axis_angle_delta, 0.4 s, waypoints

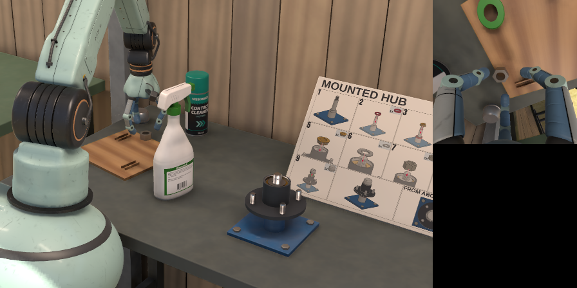R 485 190 51, 0 -1 -100, -47 88 -1, 62, tips 0 -39 147, 34 19 147, -33 20 147. Base. Camera -923 -937 856, 76 48 -43, 54 -84 2

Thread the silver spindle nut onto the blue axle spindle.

position: 0.9 -0.6 -2.3; rotation: 0.21 0.17 0.96 1.8; gripper: 6.2; thumb: 0.0 0.0 0.0; index: 0.0 0.0 0.0; middle: 0.0 0.0 0.0
base: 0.0 0.0 0.0
